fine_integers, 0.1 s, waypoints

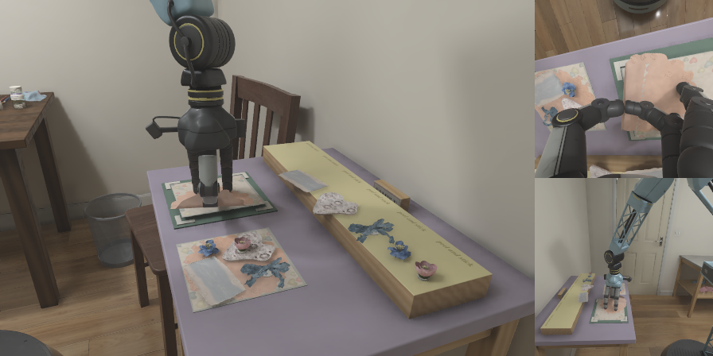R 672 -5 37, 0 -11 -99, -1 99 -11, 0, tips 0 -10 157, 30 95 176, 0 8 161, -30 96 176. Base. Camera 708 -638 373, 10 90 -42, 99 -10 1
67244,-456,3660,-95,31349,-1788,0,0,-1020,15708,3034,9464,17623,0,770,16094,-3034,9560,17551,0,0,0

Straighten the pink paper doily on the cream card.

67105,38,3559,-102,31318,-3051,0,0,61,14961,3034,9461,17582,0,-908,14991,-3034,9622,17534,-1,0,3
